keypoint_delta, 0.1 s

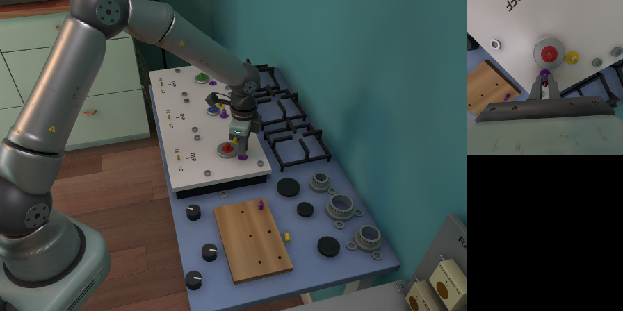R 23 762 820, 0 100 0, 27 0 96, 11. Base. Camera 854, 0 69 72, 100 0 0

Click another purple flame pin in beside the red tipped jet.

R500504500503500510497500490 B500500500
